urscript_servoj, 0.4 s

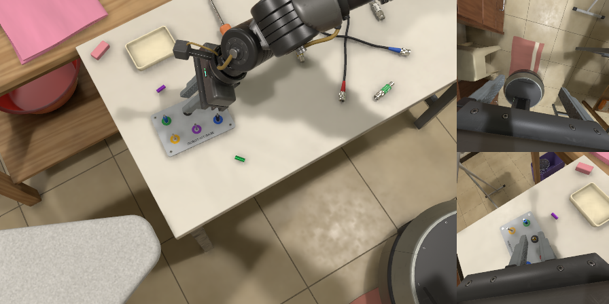R joints -44 115 19 76 -36 7 123, 581 -714 879, 54 -20 -82, -34 -94 0, 22. L joints 133 -9 -132 87 -42 44 -171, 528 -3 947, 0 0 -100, 0 -100 0, 110. Torso joints 592. Camera 674 -353 1671, -13 -28 -95, -87 49 -2
servoj([-0.7648, 2.0034, 0.3336, 1.3185, -0.6202, 0.1182, 2.1402]) # right
rq_move(204) # right
servoj([2.3157, -0.1514, -2.3096, 1.5196, -0.7257, 0.7735, -2.9836]) # left
rq_move(0) # left
set_torso([0.592])

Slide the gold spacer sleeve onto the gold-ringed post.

servoj([-0.8194, 1.9969, 0.3433, 1.3168, -0.5773, 0.1019, 2.1476]) # right
